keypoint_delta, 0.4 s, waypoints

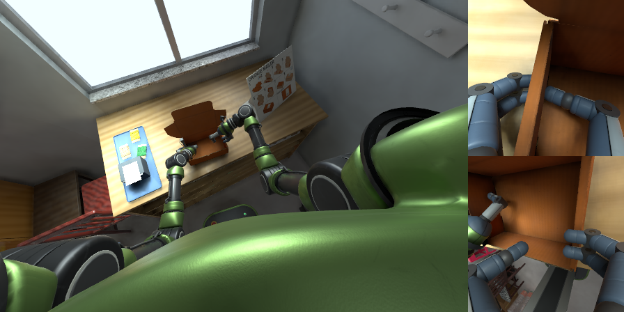R -87 778 445, -42 90 -12, 82 43 39, 44, tips 0 -31 129, 12 30 131, -12 29 130. L -289 855 440, -35 74 57, 89 7 46, 3, tips 0 5 123, 12 -15 132, -12 -16 132. Base. Camera 1647, 0 91 41, 100 0 0

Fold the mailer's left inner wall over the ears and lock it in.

R504513501486489491506504501t500500500i500499500m500528505 L505512499494499498502499502t500500501i500509496m500509496 B500500500
